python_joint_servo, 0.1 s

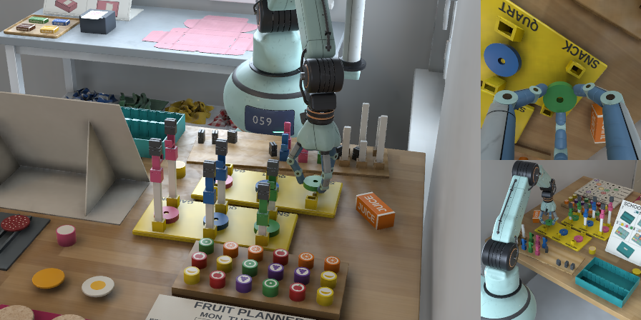R joints -19 40 84 -3 49 -68, 533 193 56, 0 0 -100, 2 100 0, 47, tips 0 -32 146, 26 15 146, -29 16 146. Torso joints 291. Base. Camera 1990 338 862, -87 -19 -46, -22 98 1
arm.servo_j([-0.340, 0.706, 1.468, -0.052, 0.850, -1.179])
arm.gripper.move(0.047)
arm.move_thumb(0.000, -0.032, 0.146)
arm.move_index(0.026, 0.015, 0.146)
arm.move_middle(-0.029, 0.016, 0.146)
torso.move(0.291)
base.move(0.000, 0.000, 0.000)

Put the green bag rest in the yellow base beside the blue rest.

arm.servo_j([-0.337, 0.722, 1.481, -0.043, 0.817, -1.179])
arm.gripper.move(0.032)
arm.move_thumb(0.000, -0.022, 0.143)
arm.move_index(0.013, 0.008, 0.141)
arm.move_middle(-0.015, 0.008, 0.141)
